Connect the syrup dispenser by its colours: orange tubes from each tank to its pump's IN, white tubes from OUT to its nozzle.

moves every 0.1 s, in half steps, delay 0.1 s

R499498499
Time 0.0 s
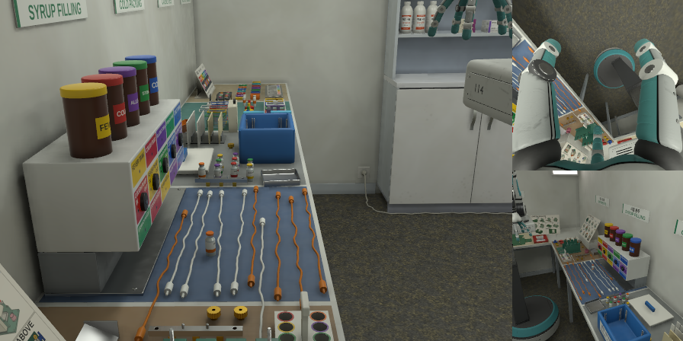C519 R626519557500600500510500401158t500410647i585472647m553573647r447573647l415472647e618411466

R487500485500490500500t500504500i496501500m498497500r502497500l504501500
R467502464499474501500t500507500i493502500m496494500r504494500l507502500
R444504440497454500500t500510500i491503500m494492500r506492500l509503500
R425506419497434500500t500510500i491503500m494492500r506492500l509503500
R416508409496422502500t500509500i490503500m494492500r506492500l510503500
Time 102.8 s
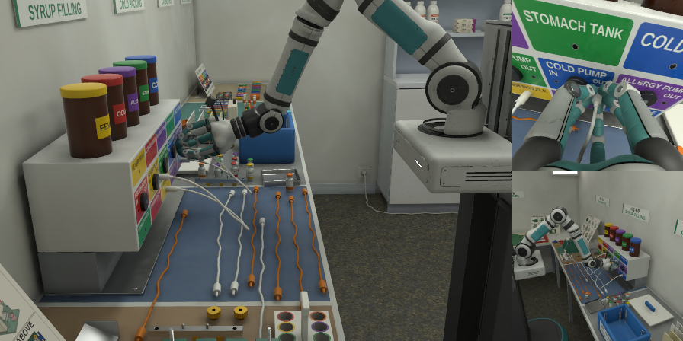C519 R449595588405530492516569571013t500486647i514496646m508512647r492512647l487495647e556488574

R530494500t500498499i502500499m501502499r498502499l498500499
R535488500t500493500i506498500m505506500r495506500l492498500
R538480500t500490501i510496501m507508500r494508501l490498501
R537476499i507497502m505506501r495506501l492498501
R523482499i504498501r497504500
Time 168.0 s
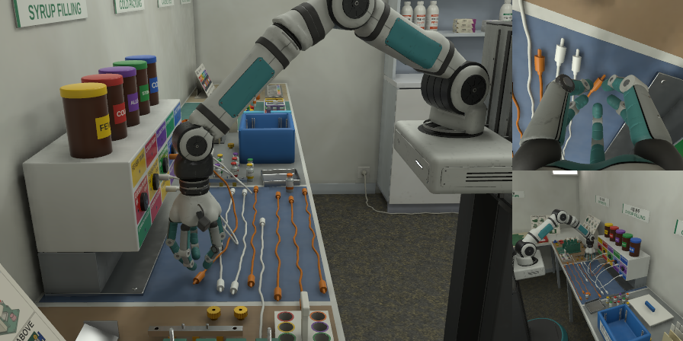C519 R469630491499600497422501563033t500475647i523493646m514520646r486520647l477492647e544504521

R501524501
R501510501
R503510503t500503500i501500501m499499500r501499500l502501500
Rt500503499i499501500m499499499r501498499l503501499
R500500500t500504498i497501498m498497498r503497498l504502498
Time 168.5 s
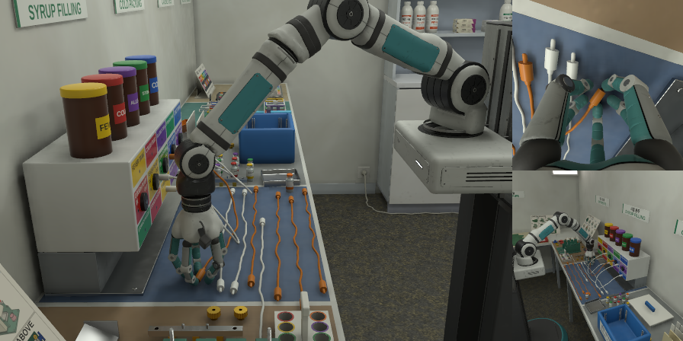C519 R469636491499600497423501563032t500477647i523492646m514519646r486519646l478493647e542507521

R501500499i497501499
R503498500499500501500l502501499
R503494503486500506500m499499500
R503490506473500508500r500499500
R503488508468500511500
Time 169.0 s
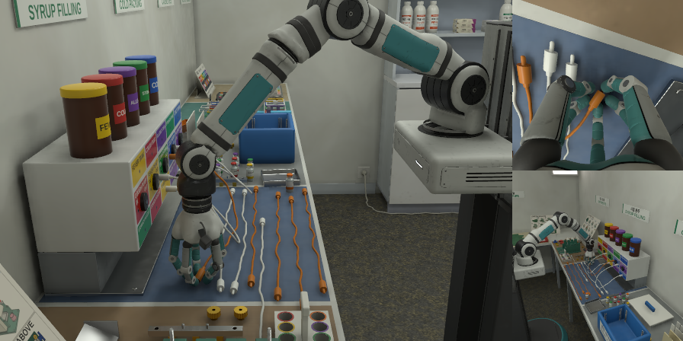C519 R469636490496599490423504563025t500480645i521493645m512517645r488517645l481494645e543504523

R503488508467500513500r500499500
R505490507467500513500
R505490507467500513500i499500500
R503492508468500514500
R503492508468500514500
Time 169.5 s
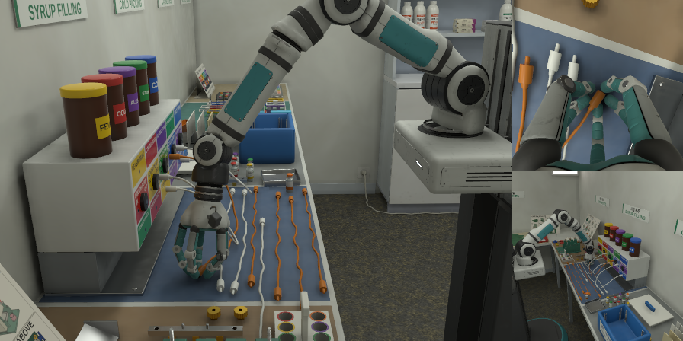C519 R470634491487592463422513561025t500480645i521493645m512516645r488517645l481494645e544499530

R505494507467500513500
R503494508467500513500
R503496508467500513500
R503494508467500513500
R503494508467500513500
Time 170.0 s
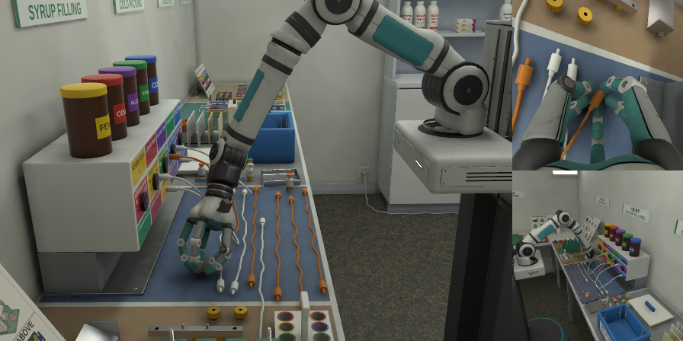C519 R470632492475573436420522556025t500480645i520493646m512516645r488517645l481494645e541502540

R503496508467500513500
R505498507468500514500t500500502i499500501m500500502r500500502l500500502
R505498507469500513500t500502502i498501501m499499502r501499502l502500502
R503498506479500508500t500503501i497501501m499498501r501498501l502501501
Rt500505500i496502500m497496500r503496500l505502500
